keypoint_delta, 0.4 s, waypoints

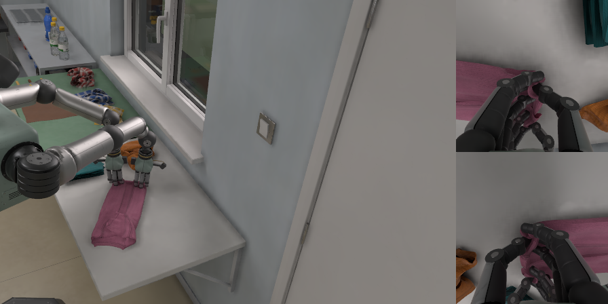R -234 1269 1578, -7 99 -7, 4 -7 -100, 3, tips 0 -9 143, 23 -8 141, 0 12 146, -23 3 147. L -342 1267 1576, 9 100 -3, -4 3 100, 3, tips 0 9 143, 23 10 141, 0 -11 147, -23 3 144. Base. Camera 2049, 7 55 83, 99 -12 0

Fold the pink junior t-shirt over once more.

R500498498499500496498501505t500521488i500499499m500486495r500485492 L499499500498500494497500503t500479488i500501499m500517493r500509495
